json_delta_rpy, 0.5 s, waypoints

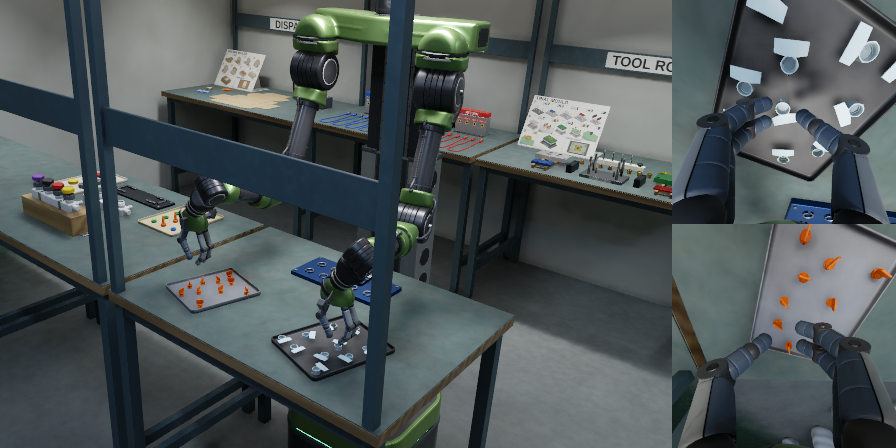R 563 -260 922, 0 0 -100, -10 100 0, 26, tips 0 -22 145, 12 21 147, -12 21 147. L 561 256 867, 2 5 -100, 4 -100 -5, 25, tips 0 22 146, 12 -21 147, -12 -21 147. Base. Camera 1707 1076 1727, -75 -55 -37, -60 80 4

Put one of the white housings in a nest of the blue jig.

{"right": {"position": {"x": -0.1, "y": 0.2, "z": 0.6}, "grip": 0.21, "thumb": {"thumb_x": 0.0, "thumb_y": -0.3, "thumb_z": 0.1}, "index": {"index_x": 0.0, "index_y": 0.4, "index_z": 0.1}, "middle": {"middle_x": 0.0, "middle_y": 0.3, "middle_z": 0.1}}, "left": {"position": {"x": 0.8, "y": 3.9, "z": -25.8}, "rotation": {"roll": 0.0, "pitch": 0.1, "yaw": 0.5}, "grip": 0.21, "thumb": {"thumb_x": 0.0, "thumb_y": 0.9, "thumb_z": 0.4}, "index": {"index_x": 0.0, "index_y": -0.3, "index_z": 0.1}, "middle": {"middle_x": 0.0, "middle_y": -0.3, "middle_z": 0.1}}, "base": {"forward": 0.1, "left": 0.0, "turn_left": 0.0}}
